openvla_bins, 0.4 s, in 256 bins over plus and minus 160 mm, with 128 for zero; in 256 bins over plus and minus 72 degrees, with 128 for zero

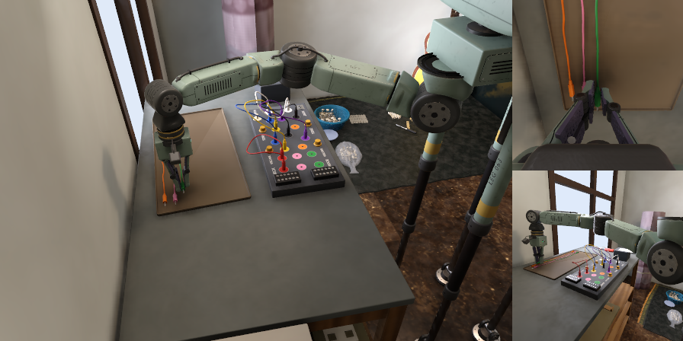R -196 27 1054, 5 78 62, 98 -17 14, 11. Base. Camera 728, -5 -78 -63

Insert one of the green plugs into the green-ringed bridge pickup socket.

132 123 123 128 126 126 20 128 128 128
